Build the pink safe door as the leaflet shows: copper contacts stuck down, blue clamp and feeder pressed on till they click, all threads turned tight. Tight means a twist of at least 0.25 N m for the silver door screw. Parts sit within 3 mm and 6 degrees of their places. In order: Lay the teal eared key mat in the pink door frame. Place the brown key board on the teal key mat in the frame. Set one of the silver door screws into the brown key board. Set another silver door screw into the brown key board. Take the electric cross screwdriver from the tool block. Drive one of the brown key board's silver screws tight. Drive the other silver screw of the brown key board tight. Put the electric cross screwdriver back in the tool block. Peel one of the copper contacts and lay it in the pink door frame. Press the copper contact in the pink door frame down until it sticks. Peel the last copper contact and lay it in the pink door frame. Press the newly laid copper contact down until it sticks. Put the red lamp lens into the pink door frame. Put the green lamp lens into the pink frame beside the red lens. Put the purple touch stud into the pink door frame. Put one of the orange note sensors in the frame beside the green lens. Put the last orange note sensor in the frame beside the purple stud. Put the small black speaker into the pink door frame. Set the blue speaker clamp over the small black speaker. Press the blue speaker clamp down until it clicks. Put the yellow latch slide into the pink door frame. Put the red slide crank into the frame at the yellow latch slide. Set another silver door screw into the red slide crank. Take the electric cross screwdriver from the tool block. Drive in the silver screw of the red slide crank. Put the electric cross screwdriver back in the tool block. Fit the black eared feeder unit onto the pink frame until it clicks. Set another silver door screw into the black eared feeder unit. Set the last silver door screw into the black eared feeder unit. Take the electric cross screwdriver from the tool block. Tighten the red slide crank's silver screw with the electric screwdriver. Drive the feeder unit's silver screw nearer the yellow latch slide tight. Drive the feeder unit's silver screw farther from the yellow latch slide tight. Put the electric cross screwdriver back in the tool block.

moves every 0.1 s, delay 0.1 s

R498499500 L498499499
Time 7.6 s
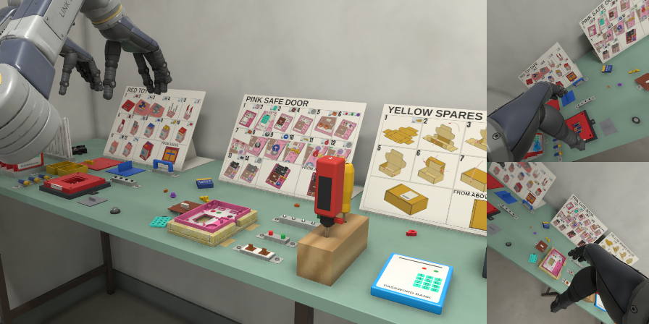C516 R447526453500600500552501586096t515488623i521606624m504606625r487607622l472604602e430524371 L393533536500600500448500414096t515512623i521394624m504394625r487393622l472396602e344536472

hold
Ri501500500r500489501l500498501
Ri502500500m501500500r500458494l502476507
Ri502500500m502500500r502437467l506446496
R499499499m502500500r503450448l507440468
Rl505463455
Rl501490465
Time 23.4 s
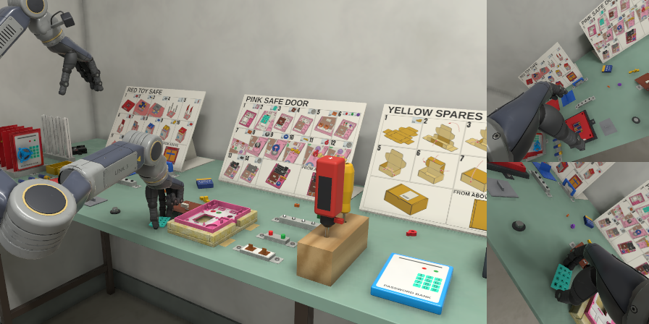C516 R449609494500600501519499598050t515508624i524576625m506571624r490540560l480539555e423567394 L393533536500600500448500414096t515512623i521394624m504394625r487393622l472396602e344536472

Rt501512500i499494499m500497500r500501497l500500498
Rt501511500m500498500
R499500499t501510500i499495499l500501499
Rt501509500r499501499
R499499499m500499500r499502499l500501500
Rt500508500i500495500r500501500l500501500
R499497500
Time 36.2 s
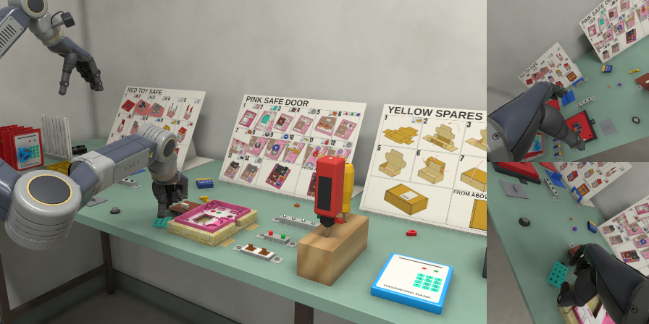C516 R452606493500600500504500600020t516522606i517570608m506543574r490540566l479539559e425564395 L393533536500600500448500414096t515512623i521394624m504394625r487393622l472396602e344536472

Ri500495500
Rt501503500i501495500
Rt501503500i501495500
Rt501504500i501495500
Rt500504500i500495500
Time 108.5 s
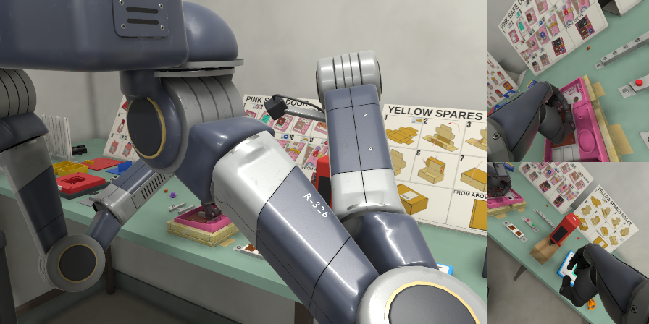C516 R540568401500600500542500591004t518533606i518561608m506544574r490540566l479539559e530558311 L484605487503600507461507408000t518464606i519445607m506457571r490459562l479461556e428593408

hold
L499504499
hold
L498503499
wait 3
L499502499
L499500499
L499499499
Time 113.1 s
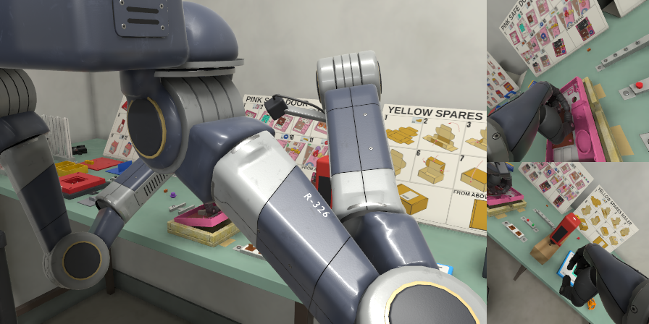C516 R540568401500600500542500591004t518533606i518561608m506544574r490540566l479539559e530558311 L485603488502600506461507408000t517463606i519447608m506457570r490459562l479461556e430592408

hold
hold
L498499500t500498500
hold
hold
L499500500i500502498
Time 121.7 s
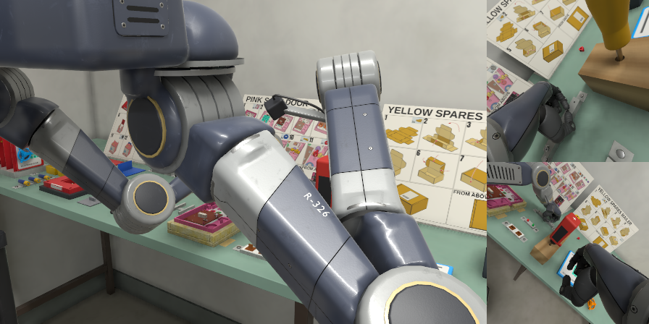C516 R540568401500600500542500591004t518533606i518561608m506544574r490540566l479539559e530558311 L542610482506600503408507461000t517464606i519444608m506457574r490459566l479461560e456573423

Lt500500499i500501499m500500499r500500499l500500499
Lt500499500m500500498r500500498l500500498
Li500501499m500500497r500500497
Lt500499500l501499498
hold
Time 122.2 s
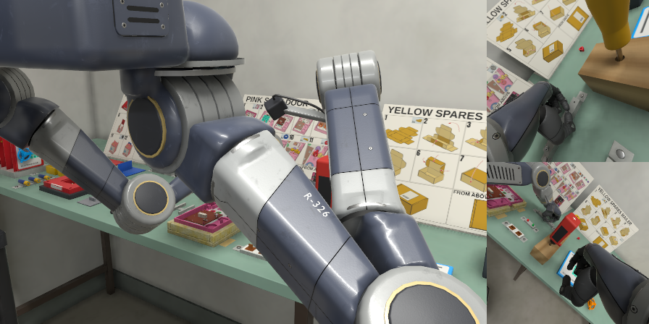C516 R540568401500600500542500591004t518533606i518561608m506544574r490540566l479539559e530558311 L542610482506600503408507461000t517465606i519445608m507457571r490459563l479461558e456573423

hold
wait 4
L499499500
L499498500
L499496500
L498493500
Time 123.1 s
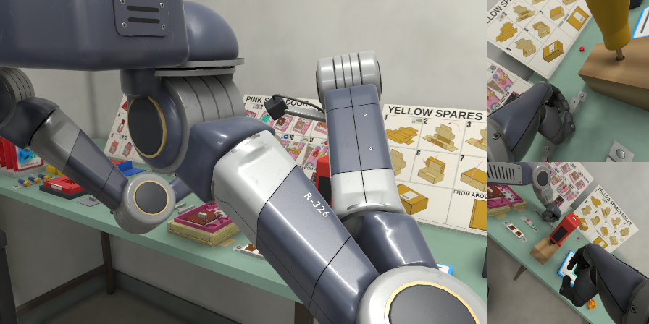C516 R540568401500600500542500591004t518533606i518561608m506544574r490540566l479539559e530558311 L542609482506600503408507461000t517465606i519445607m507457571r490459563l479460557e456573423

L498487499i500502500m500500499r500500499
L498481499t500499500
L496473500500499500500e508491497
L491468500499497501500t500498499
L482471500499495501500
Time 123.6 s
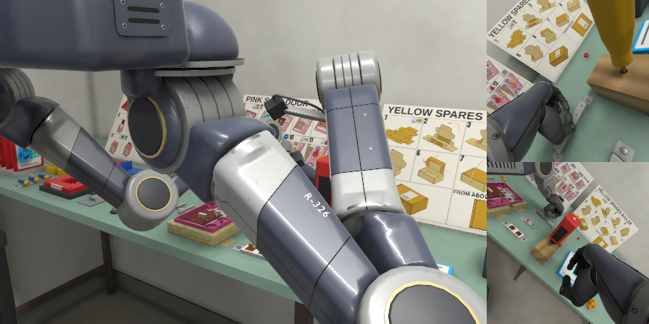C516 R540568401500600500542500591004t518533606i518561608m506544574r490540566l479539559e530558311 L539596482506600502409506458000t517465606i519446608m507457570r490459562l479460557e458570422

L472477501499493501500
L465488500499492502500
L461496501499492502500
L460501501498492502500
L460501502498492502500
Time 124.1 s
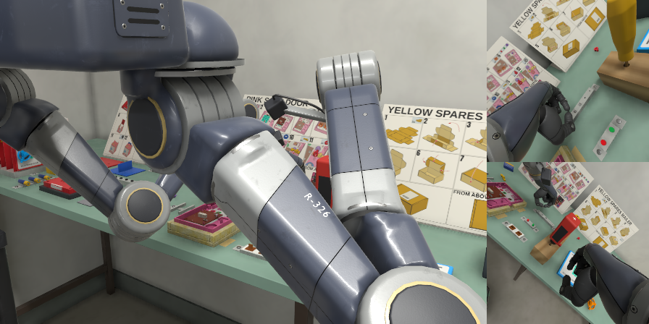C516 R540568401500600500542500591004t518533606i518561608m506544574r490540566l479539559e530558311 L520592483503600501417503445000t517465606i519446608m507457570r490459562l479460557e453576417

L460501501499492502500e488511491
L460501501499492502500
L460501501498493502500
L460501501498493502500
L461501501499492502500
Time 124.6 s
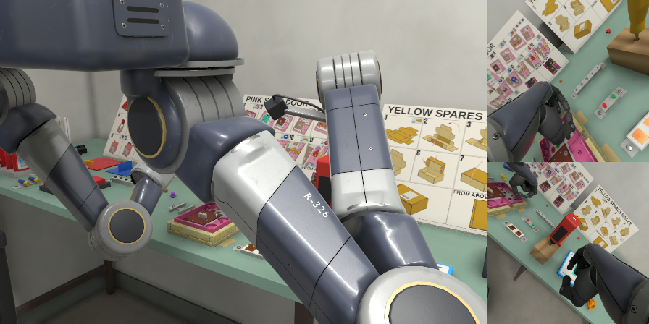C516 R540568401500600500542500591004t518533606i518561608m506544574r490540566l479539559e530558311 L499592483501600499425500434000t517465606i519446608m507457570r490459562l479460557e446583414

L461501501499492502500
L460500501499492502500
L460500501498492502500e490507497
L460500501498492502500e490506497
L461501502499492502500e488507499
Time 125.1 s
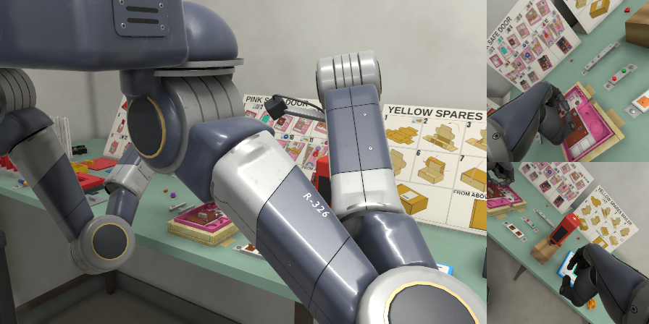C516 R540568401500600500542500591004t518533606i518561608m506544574r490540566l479539559e530558311 L480593484498600497435497424000t517465606i519446608m507457570r490459562l479460557e438588412

L463503502499493501500e486508500
L467507501499494501500e485509499
L479512500499496501500
L491516500
L497515500
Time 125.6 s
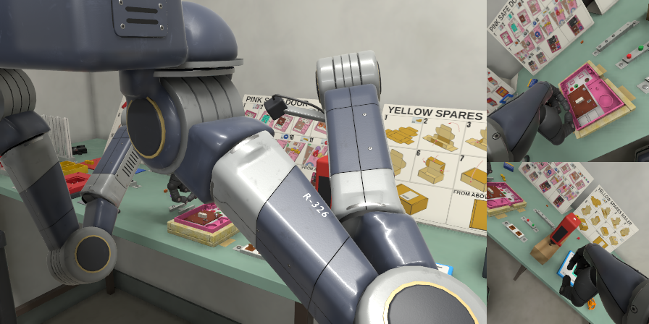C516 R540568401500600500542500591004t518533606i518561608m506544574r490540566l479539559e530558311 L466598485497600495443495418000t517465606i519446608m507457570r490459562l479460557e429593411

L499511500
L499507499
hold
hold
L499500500
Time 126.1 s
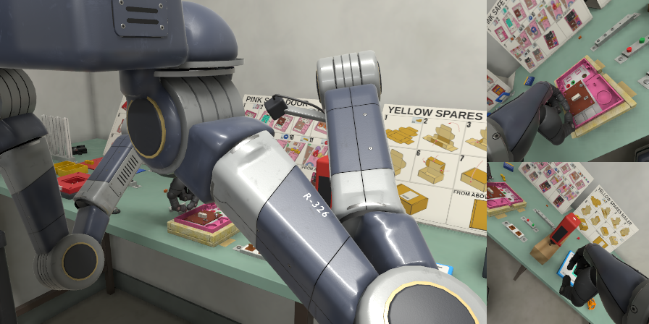C516 R540568401500600500542500591004t518533606i518561608m506544574r490540566l479539559e530558311 L466601485497600495443494418000t517465606i519446608m507457570r490459562l479460557e426594411

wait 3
L499501500
L499504501
L499506502
L499506502
L500505501
L500503500
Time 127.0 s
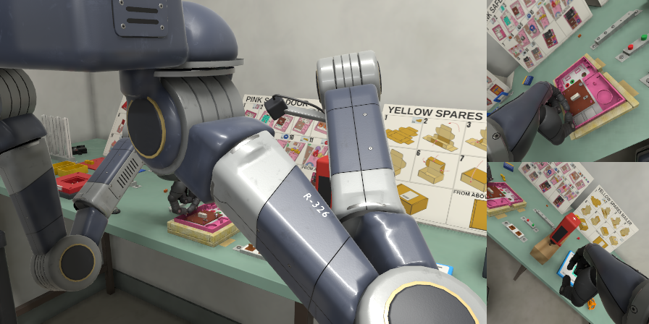C516 R540568401500600500542500591004t518533606i518561608m506544574r490540566l479539559e530558311 L467604485497600495443494418000t517465606i519446608m507457570r490459562l479460557e424595411

L499501500
hold
hold
L499501500
L499502500
L499503499
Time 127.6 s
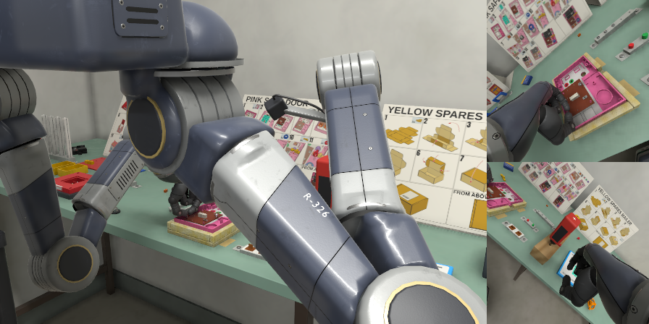C516 R540568401500600500542500591004t518533606i518561608m506544574r490540566l479539559e530558311 L467605486497600495443494418000t517465606i519446608m507457570r490459562l479460557e423595411

L499503499
L499502500i500502499
hold
hold
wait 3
L499500500
